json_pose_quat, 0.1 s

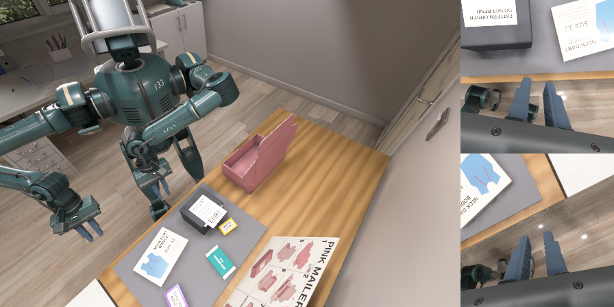R 418 -308 950, 31 3 -95, 12 -99 0, 19. L 386 -75 951, 31 3 -95, 12 -99 1, 18. Base. Camera 848 -58 1621, -57 32 -76, 50 87 -1
{"right": {"position": [0.418, -0.308, 0.950], "rotation": [0.007, -0.985, -0.060, -0.159], "gripper": 0.019}, "left": {"position": [0.386, -0.075, 0.951], "rotation": [0.005, -0.986, -0.058, -0.155], "gripper": 0.018}, "base": [0.000, 0.000, 0.000]}

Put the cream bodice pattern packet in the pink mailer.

{"right": {"position": [0.453, -0.301, 0.948], "rotation": [0.009, -0.984, -0.121, -0.128], "gripper": 0.000}, "left": {"position": [0.398, -0.085, 0.949], "rotation": [0.007, -0.984, -0.124, -0.127], "gripper": 0.000}}
